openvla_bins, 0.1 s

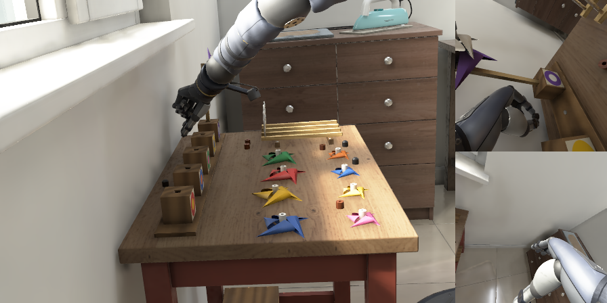R 339 -496 1565, 8 95 29, -76 -13 64, 96, tips 15 -12 123, 21 106 124, 4 106 125, -13 107 122, -28 104 102. L -106 -55 1396, -46 85 25, 17 37 -91, 2, tips 14 -35 125, 16 -60 126, 6 -44 67, -10 -42 59, -21 -40 54. Base. Camera 393, -8 -95 -29

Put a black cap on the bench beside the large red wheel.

128 128 128 128 128 128 255 128 128 128 128 128 128 128 128 128 128 128 128 128 128 128 132 124 118 129 128 127 0 128 128 128 128 128 128 128 128 128 128 128 128 128 128 128 128 128 128
